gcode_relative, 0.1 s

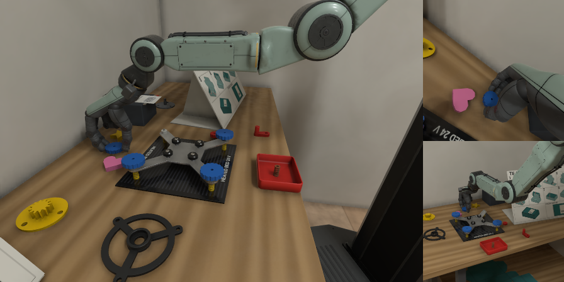R 776 -179 19, 0 0 -100, 95 -32 0, 42, tips 19 23 149, 31 83 150, 8 84 150, -13 48 79. Camera 611 375 317, -16 -86 -48, -99 17 2

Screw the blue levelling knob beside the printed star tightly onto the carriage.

G91 G1 X0.1 Y0.1 Z1.1 A0.0 B0.0 C0.0 S24.5
M100 (thumb) 0.4 4.7 -1.0
M100 (index) -0.2 -2.2 -0.5
M100 (middle) 0.0 -2.1 -0.5
